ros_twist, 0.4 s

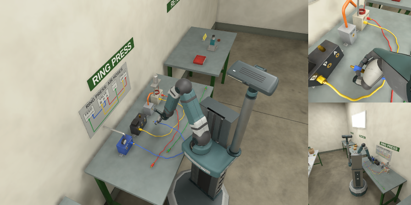R 58 -435 90, 55 -29 -78, -81 -42 -42, 4, tips 18 32 108, 19 56 109, 7 45 62. Base. Camera 804 490 1473, -45 -56 -70, -73 68 -7

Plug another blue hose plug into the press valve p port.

twist: {linear: {x: 0.090, y: -0.047, z: -0.068}, angular: {x: 0.04, y: -0.21, z: -0.20}}
gripper: {position: 0.000}
thumb: {thumb_x: -0.001, thumb_y: -0.006, thumb_z: 0.005}
index: {index_x: -0.002, index_y: 0.004, index_z: 0.006}
middle: {middle_x: 0.000, middle_y: 0.000, middle_z: 0.000}
cmd_vel: {linear: {x: 0.000, y: 0.000}, angular: {z: 0.000}}
